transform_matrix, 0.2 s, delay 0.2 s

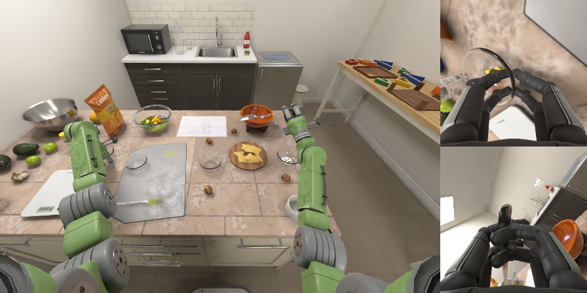R 754 -291 268, 94 17 30, 34 -40 -85, 0, tips 19 15 126, 18 -16 95, -18 -21 97, -18 8 126. L 640 561 31, 28 25 -93, -69 -62 -37, 0, tips 19 5 145, 18 -11 145, -18 -10 146, -18 4 146. Base. Head 0 45. Camera 116 1 647, 71 0 -71, 0 -100 0
right matrix: 0.024 0.340 0.940 0.754 -0.901 -0.401 0.168 -0.291 0.434 -0.851 0.297 0.268; gripper: 0.000; thumb: 0.019 0.015 0.126; index: 0.018 -0.016 0.095; middle: -0.018 -0.021 0.097; ring: -0.018 0.008 0.126
left matrix: 0.669 -0.689 0.278 0.640 -0.743 -0.620 0.251 0.561 0.000 -0.374 -0.927 0.031; gripper: 0.000; thumb: 0.019 0.005 0.145; index: 0.018 -0.011 0.145; middle: -0.018 -0.010 0.146; ring: -0.018 0.004 0.146
base: 0.000 0.000 0.000
head: 0.000 0.780

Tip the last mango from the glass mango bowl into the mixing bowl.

right matrix: 0.024 0.340 0.940 0.726 -0.902 -0.398 0.167 -0.283 0.431 -0.852 0.297 0.267; thumb: 0.018 0.029 0.111; index: 0.018 -0.023 0.095; middle: -0.018 -0.025 0.098; ring: -0.018 0.019 0.117
left matrix: 0.669 -0.689 0.279 0.640 -0.743 -0.620 0.251 0.560 -0.001 -0.375 -0.927 0.039; thumb: 0.019 -0.008 0.138; index: 0.018 0.008 0.136; middle: -0.018 0.011 0.135; ring: -0.018 -0.018 0.132
